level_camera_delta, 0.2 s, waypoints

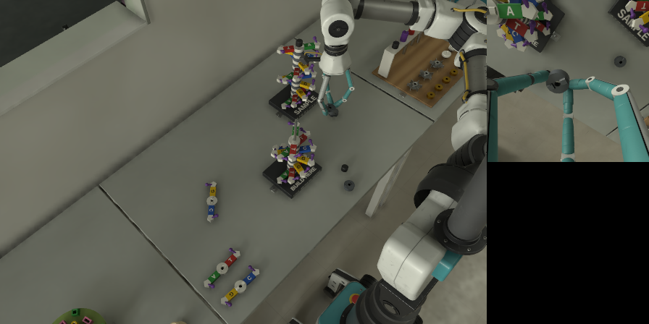R 214 950 815, 8 99 -6, 63 0 77, 21, tips 0 -37 200, 7 3 200, -5 3 200. Base. Camera 1936, -5 84 55, 100 6 0

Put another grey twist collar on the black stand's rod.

R458443458500490500485t500508498i497494498m502496499 B500500500
